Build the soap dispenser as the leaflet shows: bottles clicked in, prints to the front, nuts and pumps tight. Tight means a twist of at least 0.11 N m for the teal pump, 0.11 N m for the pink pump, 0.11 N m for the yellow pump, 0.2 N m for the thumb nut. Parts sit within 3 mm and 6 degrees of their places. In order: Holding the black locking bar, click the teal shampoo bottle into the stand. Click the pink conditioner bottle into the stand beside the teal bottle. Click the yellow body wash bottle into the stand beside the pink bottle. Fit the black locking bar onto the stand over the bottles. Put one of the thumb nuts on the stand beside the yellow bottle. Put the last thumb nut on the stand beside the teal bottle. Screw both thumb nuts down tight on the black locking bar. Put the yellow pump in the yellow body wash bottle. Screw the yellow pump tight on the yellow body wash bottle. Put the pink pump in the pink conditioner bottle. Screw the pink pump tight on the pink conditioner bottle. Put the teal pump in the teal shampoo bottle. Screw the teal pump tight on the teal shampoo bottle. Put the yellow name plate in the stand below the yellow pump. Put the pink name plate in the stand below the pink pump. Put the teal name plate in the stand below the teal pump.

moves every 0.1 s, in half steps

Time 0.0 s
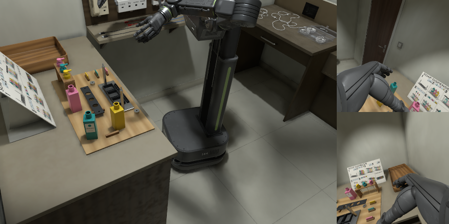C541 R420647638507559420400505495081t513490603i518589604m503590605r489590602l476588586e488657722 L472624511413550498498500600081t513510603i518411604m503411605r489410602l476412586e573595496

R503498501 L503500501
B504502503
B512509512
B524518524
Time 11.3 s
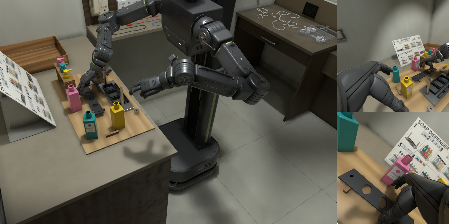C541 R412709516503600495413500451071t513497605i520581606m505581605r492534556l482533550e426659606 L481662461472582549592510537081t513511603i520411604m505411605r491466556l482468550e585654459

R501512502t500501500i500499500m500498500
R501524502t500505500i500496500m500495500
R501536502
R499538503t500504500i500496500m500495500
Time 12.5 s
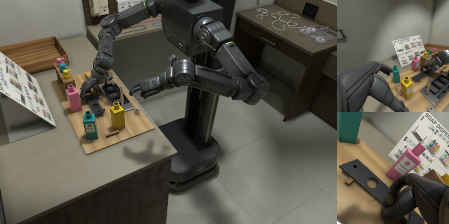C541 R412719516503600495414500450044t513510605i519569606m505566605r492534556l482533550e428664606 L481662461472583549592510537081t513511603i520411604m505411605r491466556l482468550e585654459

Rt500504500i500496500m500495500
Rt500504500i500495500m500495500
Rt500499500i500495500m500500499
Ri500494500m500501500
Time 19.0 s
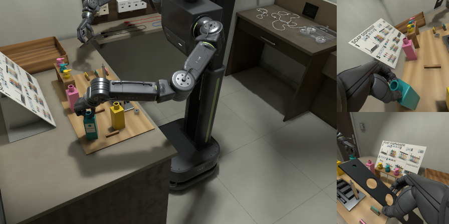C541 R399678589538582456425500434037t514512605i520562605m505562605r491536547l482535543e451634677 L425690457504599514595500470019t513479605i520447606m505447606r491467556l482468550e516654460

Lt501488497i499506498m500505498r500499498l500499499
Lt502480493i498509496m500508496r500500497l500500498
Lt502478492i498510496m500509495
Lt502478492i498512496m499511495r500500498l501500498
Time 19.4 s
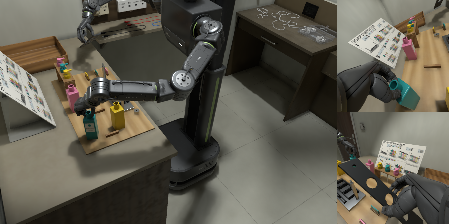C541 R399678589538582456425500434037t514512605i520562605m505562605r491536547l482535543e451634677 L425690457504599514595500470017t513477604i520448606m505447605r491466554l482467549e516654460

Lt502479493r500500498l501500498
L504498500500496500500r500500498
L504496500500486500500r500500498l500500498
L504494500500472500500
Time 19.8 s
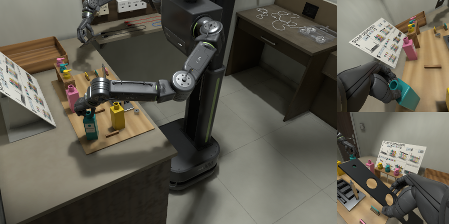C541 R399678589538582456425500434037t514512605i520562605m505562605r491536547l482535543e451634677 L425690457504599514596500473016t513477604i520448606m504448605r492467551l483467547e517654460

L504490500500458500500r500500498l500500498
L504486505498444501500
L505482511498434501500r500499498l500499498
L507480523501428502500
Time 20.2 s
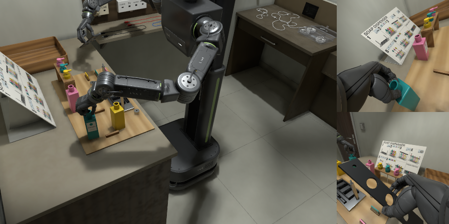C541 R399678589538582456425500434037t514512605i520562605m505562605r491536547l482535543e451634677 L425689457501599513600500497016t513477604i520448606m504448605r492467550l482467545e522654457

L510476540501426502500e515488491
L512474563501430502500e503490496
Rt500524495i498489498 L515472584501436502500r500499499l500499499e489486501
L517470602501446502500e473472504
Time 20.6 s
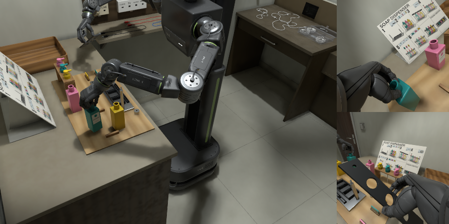C541 R399678589538582456425500434037t513512605i520562605m505562605r491536547l482535543e451634677 L427684467494599512590500543016t513477604i520448606m504448605r492466548l482466544e524652456

L519470615500452500500e460452505
L523470624502456499500e446418508
L525472629502454499500m501509496r500499499e427368519
R502498499 L534478623502446499500e415314544
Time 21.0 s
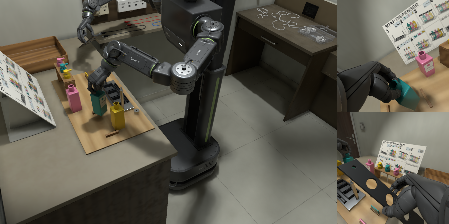C541 R399678589538582457425500434037t512512605i519562605m505562605r491536547l482535543e451634677 L430680488490599510575501566016t513477604i520448606m505448605r492465547l482465543e516640457

L540484609501436497500e409290578
L549494585501428497500e413304607
L550498565501424497500e425338623
L552502549499424498500e439378624
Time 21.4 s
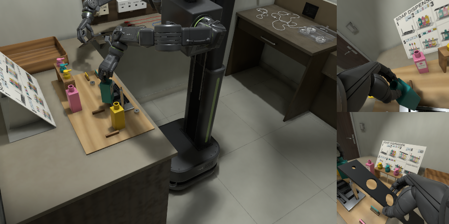C541 R399678589538582456425500434037t512512605i519562605m505562605r491536547l482535543e451634677 L437679505487599506544500590016t513477604i520448606m506448605r492464547l482465543e502607472

L547506535499426498500e451414613
L543506526499434498500e462444593
L536506521499446498500e472464573
L527506516501460497500e479478554
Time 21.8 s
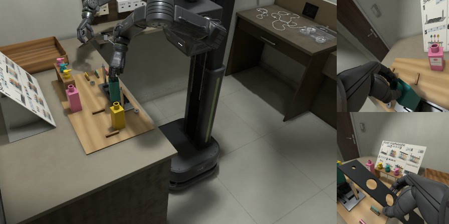C541 R399678589538582456425500434037t512512605i519562605m505562605r491536547l482535543e451634677 L444680510486599500506501600016t513477604i520449606m506447605r492464547l482465543e495595489

L519504511501474497500e487486539
Rt503524495 L511502506502484499500e492490526
hold
L504498500500498500500
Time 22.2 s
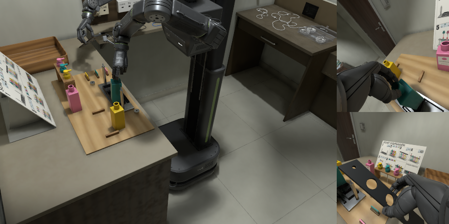C541 R399678589538582456425500434037t513512605i519562605m505562605r491536547l482535543e451634677 L446681512486599499494500600016t513477604i520449606m506448605r492464547l482465543e494592494

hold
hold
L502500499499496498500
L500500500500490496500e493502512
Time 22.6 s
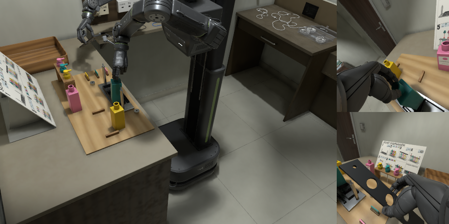C541 R399678589538582456425500434037t513512605i519562605m505562605r491536547l482535543e451634677 L446681512487599498493501600016t513477604i520449606m506448605r492464547l482465543e493592494

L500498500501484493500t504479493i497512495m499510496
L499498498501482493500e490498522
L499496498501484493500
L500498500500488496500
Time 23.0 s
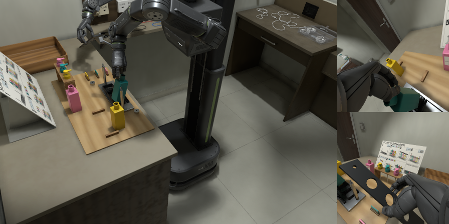C541 R399678589538582456425500434037t513512605i519562605m505562605r491536547l482535543e451634677 L446681512491600498484501599004t516469603i518454603m505451604r492464547l482465543e492592497

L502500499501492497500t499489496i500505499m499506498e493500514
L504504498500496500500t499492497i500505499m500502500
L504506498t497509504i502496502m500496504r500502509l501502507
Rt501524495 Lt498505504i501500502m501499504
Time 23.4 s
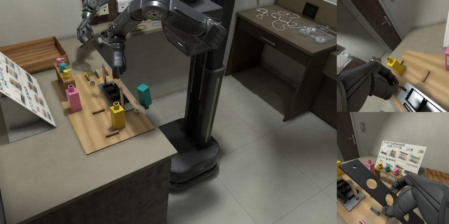C541 R399678589538582456425500434037t513512605i519562605m505562605r491536547l482535543e451634677 L446681512492600498480501598000t514466602i519454604m505456604r492466551l482467546e491592499

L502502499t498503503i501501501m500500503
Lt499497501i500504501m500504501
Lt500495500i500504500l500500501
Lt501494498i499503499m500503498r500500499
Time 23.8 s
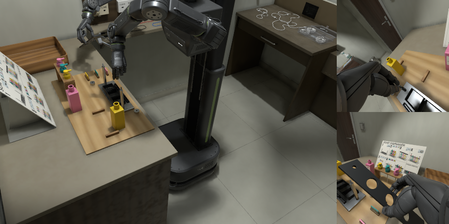C541 R399678589538582456425500434037t513512605i519562605m505562605r491536547l482535543e451634677 L445682512492600498480501598000t513466605i520457606m505458606r492466556l482467550e491592499

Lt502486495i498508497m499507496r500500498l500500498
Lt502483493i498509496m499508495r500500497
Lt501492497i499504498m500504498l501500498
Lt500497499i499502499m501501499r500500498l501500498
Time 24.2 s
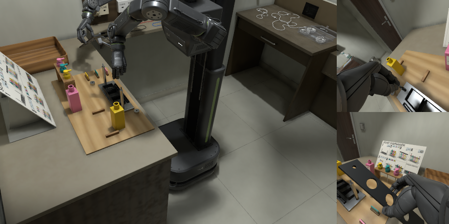C541 R399678589538582456425500434037t513512605i519562605m505562605r491536547l482535543e451634677 L445682512492600498480501598000t513463604i520458605m505459605r492466553l483467548e491592499

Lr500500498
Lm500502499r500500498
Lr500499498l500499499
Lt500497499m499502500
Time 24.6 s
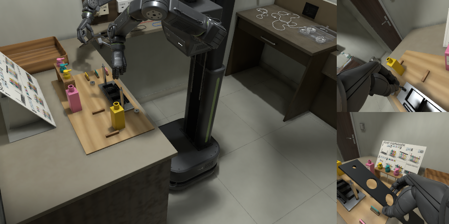C541 R399678589538582456425500434037t513512605i519562605m505562605r491536547l482535543e451634677 L445682512492600498480501598000t513464604i520457605m506458605r492466551l483467546e491592499

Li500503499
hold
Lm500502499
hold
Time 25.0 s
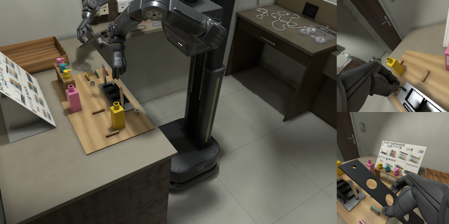C541 R399678589538582456425500434037t513512605i519562605m505562605r491536547l482535543e451634677 L445682512492600498480501598000t513464604i520458605m505458605r492465551l483466546e491592499

hold
hold
L504482498t500498499i499501500m500500499
L507462497500502500500t499511502i502489502m501487502r500500502l500500501e518474500
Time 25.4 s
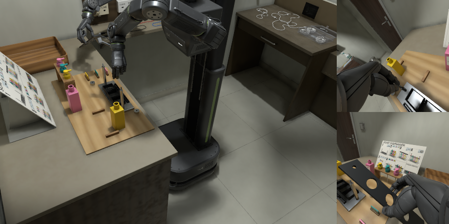C541 R399678589538582456425500434037t513512605i519562605m505562605r491536547l482535543e451634677 L445680511492600498480501598000t513464604i520457606m505458605r492465551l483466546e491592499

L515434491499506503500t499530503i502471503m501471503l500501502e539444508
L524416480500512504500t500540501i501465501m501463501l500502503e560422514
L536412463500522509500t501533498i501468498m499468498r499500502l500501502e583416494
L548418447499534512500t501518497i497481497
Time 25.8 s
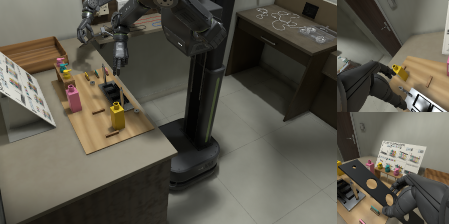C541 R399678589538582456425500434037t513512605i519562605m505562605r491536547l482535543e451634677 L449667507488599498489501599069t513502606i522421607m506420606r492465553l482468549e501580500

L562426425499544516500m499492498r500500502l500500501
L571428411500552518500i498497499l500500501
Rt500524495i500489498 L579430405503556521500e685500367
L582430406505558520500r500501501e708558341
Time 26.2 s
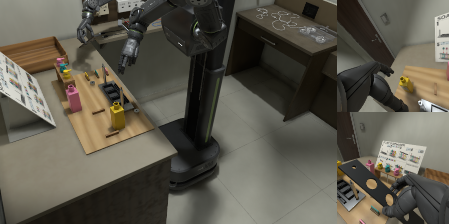C541 R399678589538582456425500434037t513512605i519562606m505562605r491536547l482535543e451634677 L459655494479598503516500599077t513506604i520416606m505415605r492465554l482468550e527572484

L579430405508560521500e721620335
L577432404508558521500e717672359
L571440407508556518500e690694397
Rt503524494 L566452414508552516500e653694439
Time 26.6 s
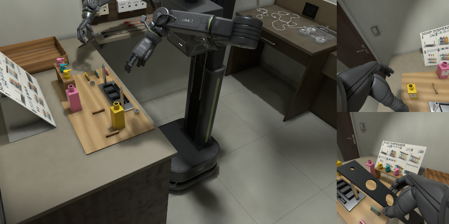C541 R399678588538582456425500434037t511512605i520561606m505562605r491536547l482535543e451634677 L473642477471594519553500585078t513506604i520416605m505415605r492466555l482468550e564597458

L558476426511552515500e615676473
L548504438513554514500e590654493
L539540446516560515500
L532570454518564516500
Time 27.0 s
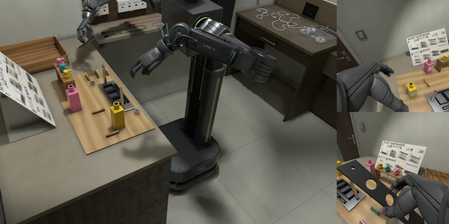C541 R399678589538582456425500434037t512513604i520562606m505562605r491536547l482535543e451634677 L480644467473589537579499562078t513506604i520416605m505415605r492466555l482468550e582625455

L522588467518562514500
L514592478517556512500
L507584488513544509500
L503570492510534507500
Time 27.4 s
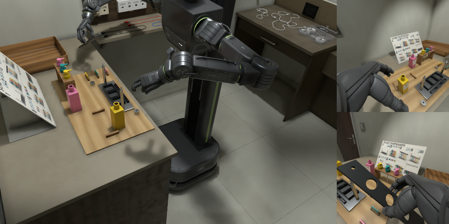C541 R399678588538582457425500434037t512513604i520562606m505562605r491536547l482535543e451634677 L483658464480583552593499536078t513506604i520416605m505415605r492466555l482468550e587634457

L503550496506524504500
Rt503524495 L502532499504516503500
L503516501503508501500
hold
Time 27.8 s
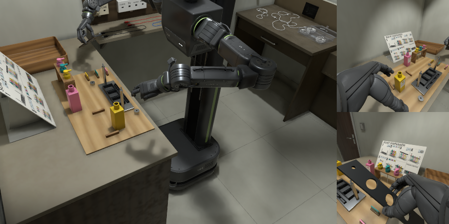C541 R399678588538582457425500434037t513512604i520562606m505562605r491536547l482535543e451634677 L483665463485581557597500525078t513506604i520416605m505415605r492466555l482468550e586633456

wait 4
L501498502
hold
hold
hold
B499502500
B497506500
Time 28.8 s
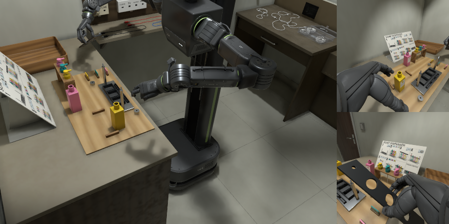C541 R399678588538582456425500434037t513512604i520562606m505562605r491536547l482535543e451634677 L483665464486581557597500525078t513506604i520416605m505415605r492466555l482468550e586633456

B493513500
B488521500
B484529500
B482535500
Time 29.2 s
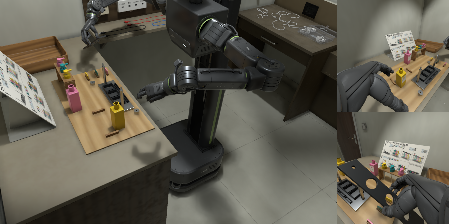C541 R405678585538582456425500434037t513512604i520562606m505562605r491536547l482535543e460634672 L489665460486581557597500525078t513506604i520416605m505415605r492466555l482468550e594634451

B479541500
B475546501
Rt503524494i498488497 B472550501
B471554500
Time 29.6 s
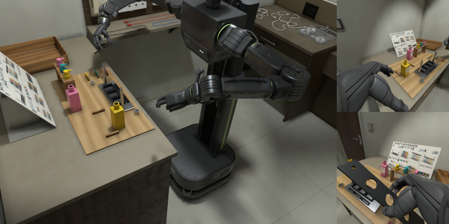C541 R426678572538582457425500434037t513512604i520562606m505562605r491536547l482535543e478634661 L510665447486581557597500525078t513506604i520416605m505415605r492466555l482468550e613633440

B469558500
B468561500
B467562501
B466563501
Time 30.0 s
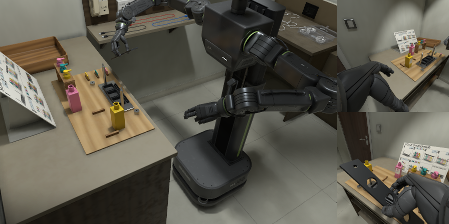C541 R451678557538582457425500434037t514513604i519562606m505561605r491536547l482535543e503634645 L535665432485581557597500525078t513506604i520416605m505415605r492466555l482468550e638633425

B466563500
B467562500
B468560500
B469557501
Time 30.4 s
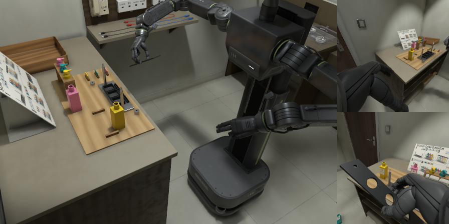C541 R478678541538582457425500434036t514513604i519562606m505561605r491536547l482535543e529634630 L562665416485581557597500525078t513506604i520416605m505415605r492466555l482468550e664633409

Rt501524495 B471554500
B474549500
B476545500
B479539501
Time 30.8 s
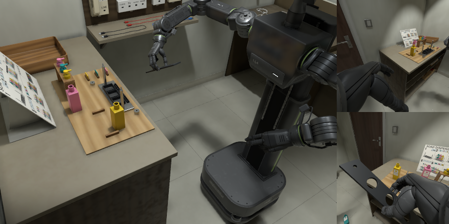C541 R499677528538582457425500434037t514512604i519562605m505561605r491536547l482535543e550634617 L583665403485581557597500525078t513506604i520416605m505415605r492466555l482468550e686633397

B482533500
B486526500
B489520500
B493513500
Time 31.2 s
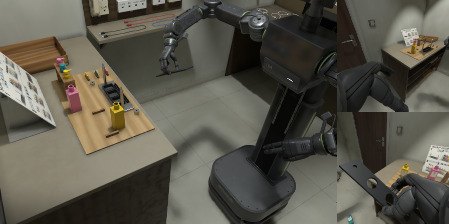C541 R511677521538582457425500434037t514512605i519562605m505561605r491536547l482535543e562634610 L595665397485581557597500525078t513506604i520416605m505415605r492466555l482468550e697633390

Rt500524495i500489498
hold
hold
hold
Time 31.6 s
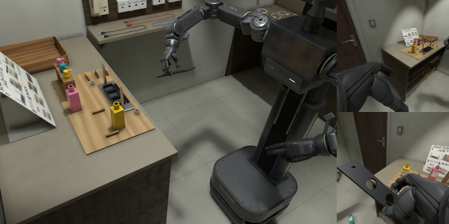C541 R512678520538582457425500434037t513512605i520561606m505561605r491536547l482535543e563634609 L596665396485581557597500525078t513506604i520416605m505415605r492466555l482468550e699633389

hold
hold
hold
hold
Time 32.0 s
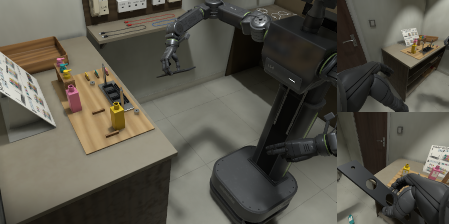C541 R512678521538582457425500434037t512512605i520561606m505561605r491536547l482535543e563634609 L596665396485581557597500525078t513506604i520416605m505415605r492466555l482468550e699633389

hold
hold
R503504501 L503504501
R503510501e500512500 L503510501e500512500
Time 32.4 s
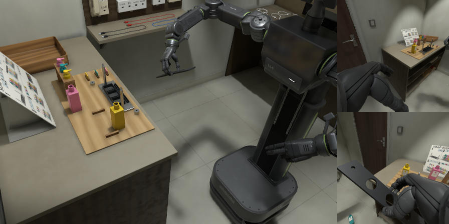C541 R512678521538582457425500434037t512512605i520561606m505561605r491536547l482535543e563634609 L596666396485581557597500525078t513506604i520416605m505415605r492466555l482468550e699633389

R503520501e500522500 L503520501e500522500
R501526502t503525494i498489497e500532500 L503528501e499532498
R501534502e500538500 L501536502e499536498
R501542502e499546498 L503542501e499542498
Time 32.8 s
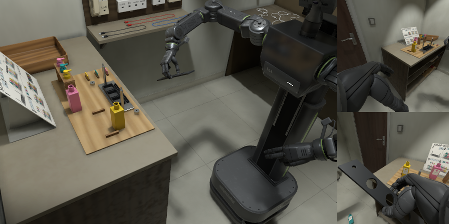C541 R512682521538582457425500434037t513512605i519561605m505561605r491536547l482535543e563639609 L596670396485581557597500525078t513506604i520416605m505415605r492466555l482468550e699638389

R503550501e499550498 L503550501e497548499
R502556499e497554499 L503556501e500550500
R502560499e497554499 L501560502e497552499
R503558501e499554498 L501558502e497552499
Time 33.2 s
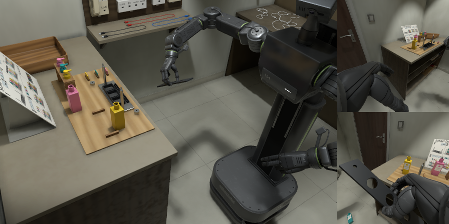C541 R512694521538582457425500434037t513512604i519562605m505561605r491536547l482535543e563648609 L596681396485581557597500525078t513506604i520416605m505415605r492466555l482468550e699647389

R503552501t501524495e500554500 L500554500e497552499
R503552501e500554500 L503552501e500552500
R501552502e499552498 L503552501e500552500
R501548502e499552498 L503548501e500550500
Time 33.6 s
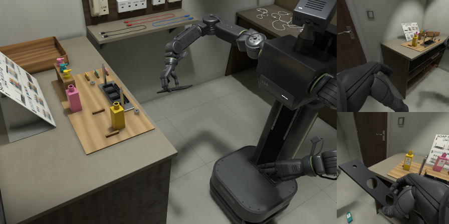C541 R512703521538582457425500434037t513512605i519561605m505561605r491536547l482535543e563657609 L596690396485581557597500525078t513506604i520416605m505415605r492466555l482468550e699656389

R501548502e499552498 L502548499e499550498
R503550501e500552500 L503552501e499550498
R503550501e499552498 L501550502e499550498
R503548501e499552498 L501548502e499550498
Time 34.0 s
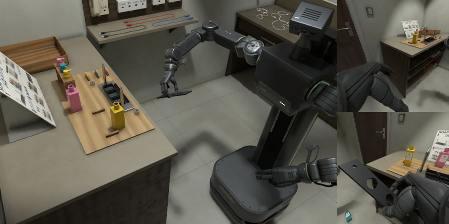C541 R512712521538582457425500434037t513512605i519561605m505561605r491536547l482535543e563666609 L596699396485581557597500525078t513506604i520416605m505415605r492466555l482468550e699665389

R501550502e499552498 L503550501e499552498
R501550502e499552498 L503550501e500552500
R500548500e499552498 L502550499e500552500
R502550499e499552498 L500552500e497552499
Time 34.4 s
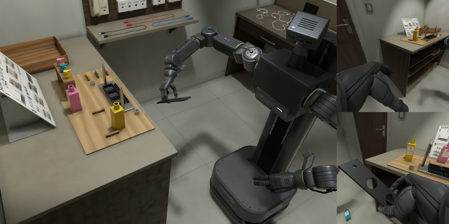C541 R512721521538582457425500434037t513512605i519561605m505561605r491536547l482535543e563675609 L596708396485581557597500525078t513506604i520416605m505415605r492466555l482468550e699674389

R502550499e499554498 L500552500e497552499
R503554501e500554500 L503554501e500552500
R501552502e500554500 L503552501e500552500
R503552501e500554500 L503550501e500552500
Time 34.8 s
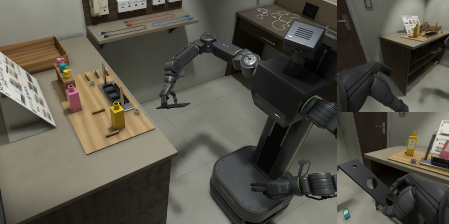C541 R512729521538582457425500434037t513512605i519561605m505561605r491536547l482535543e563684609 L596716396485581557597500525078t513506604i520416605m505415605r492466555l482468550e699683389

R501552502e500554500 L501552502e500552500
R503550501e500554500 L501552502e500552500
R501550502e500552500 L501550502e500552500
R503550501e499552498 L503552501e500552500
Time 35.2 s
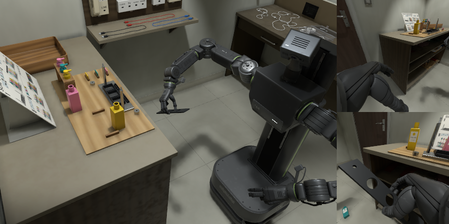C541 R512738521538582457425500434037t513512605i519561605m505561605r491536547l482535543e563693609 L596725396485581557597500525078t513506604i520416605m505415605r492466555l482468550e699692389

R500548500e499552498 L503550501e500550500
R500548500e499552498 L502548499e500550500
R500550500e499552498 L500548500e499550498
R503550501e500552500 L500550500e499552498
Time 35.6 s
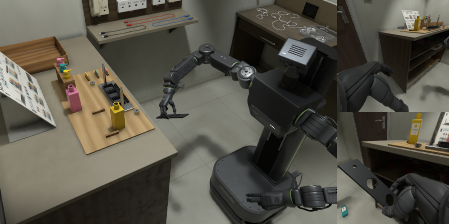C541 R512748521538582457425500434037t513512605i519561605m505561605r491536547l482535543e563702609 L596735396485581557597500525078t513506604i520416605m505415605r492466555l482468550e699701389

R503550501e500554500 L501552502e500552500
R503552501e500554500 L503554501e500552500
R501552502e499552498 L503552501e500552500
R500550500e499552498 L503548501e500550500
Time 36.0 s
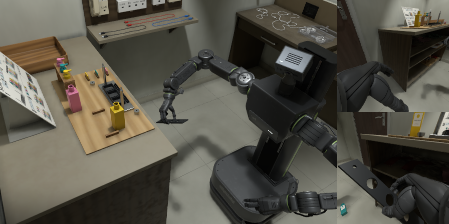C541 R512757521538582457425500434037t513512605i519561605m505561605r491536547l482535543e563711609 L596745396485581557597500525078t513506604i520416605m505415605r492466555l482468550e699710389

R500548500e499550498 L503548501e500550500
R503548501e500550500 L501548502e500548500
R503548501e500550500 L500550500e497550499
R503550501e500552500 L500550500e497550499
